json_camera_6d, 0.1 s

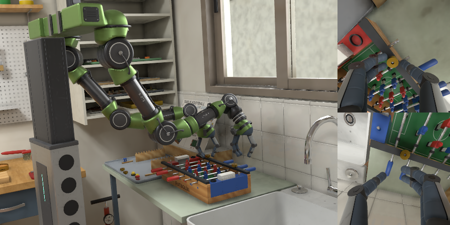R 338 183 1695, 7 99 13, -77 -3 64, 31, tips 0 -25 146, 12 24 146, -12 24 147. L 196 208 1890, 10 99 13, 97 -7 -23, 28, tips 0 23 146, 12 -22 146, -12 -22 147. Base. Camera 589, -7 -99 -13
{"right": {"position": [0.338, 0.183, 1.695], "rotation": [-0.636, 0.149, -0.757, -0.768, -0.032, 0.640], "gripper": 0.031, "thumb": [0.000, -0.025, 0.146], "index": [0.012, 0.024, 0.146], "middle": [-0.012, 0.024, 0.147]}, "left": {"position": [0.196, 0.208, 1.890], "rotation": [0.223, -0.146, 0.964, 0.969, -0.072, -0.235], "gripper": 0.028, "thumb": [0.000, 0.023, 0.146], "index": [0.012, -0.022, 0.146], "middle": [-0.012, -0.022, 0.147]}, "base": [0.000, 0.000, 0.000]}

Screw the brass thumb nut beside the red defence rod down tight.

{"right": {"position": [0.338, 0.183, 1.696], "rotation": [-0.636, 0.149, -0.757, -0.768, -0.031, 0.640], "gripper": 0.032, "thumb": [0.000, -0.025, 0.145], "index": [0.012, 0.023, 0.146], "middle": [-0.012, 0.024, 0.147]}, "left": {"position": [0.196, 0.208, 1.890], "rotation": [0.221, -0.147, 0.964, 0.970, -0.072, -0.234], "gripper": 0.028, "thumb": [0.000, 0.023, 0.146], "index": [0.012, -0.023, 0.146], "middle": [-0.012, -0.022, 0.147]}, "base": [0.000, 0.000, 0.000]}
